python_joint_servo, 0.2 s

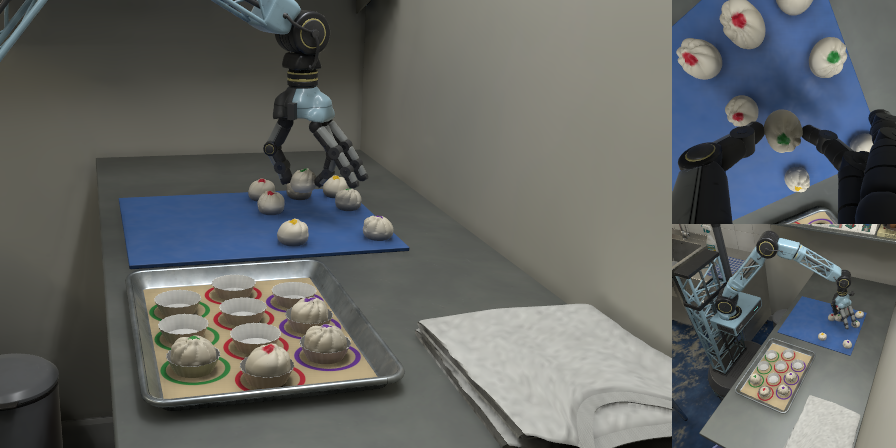R joints -23 34 -7 85 3 59 51, 768 232 95, 3 -1 -100, 82 -57 3, 47, tips 0 -38 176, 30 111 168, 0 33 178, -30 111 167. Torso joints 383. Base. Camera 368 -1397 523, 26 92 -30, 96 -27 3
arm.servo_j([-0.405, 0.600, -0.120, 1.489, 0.055, 1.033, 0.881])
arm.gripper.move(0.047)
arm.move_thumb(0.000, -0.038, 0.176)
arm.move_index(0.030, 0.111, 0.168)
arm.move_middle(0.000, 0.033, 0.178)
arm.move_ring(-0.030, 0.111, 0.167)
torso.move(0.383)
base.move(0.000, 0.000, 0.000)

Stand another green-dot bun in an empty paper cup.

arm.servo_j([-0.357, 0.522, -0.122, 1.620, 0.051, 0.978, 0.808])
arm.gripper.move(0.032)
arm.move_thumb(0.000, -0.035, 0.175)
arm.move_middle(0.000, 0.029, 0.177)
arm.move_ring(-0.030, 0.112, 0.167)
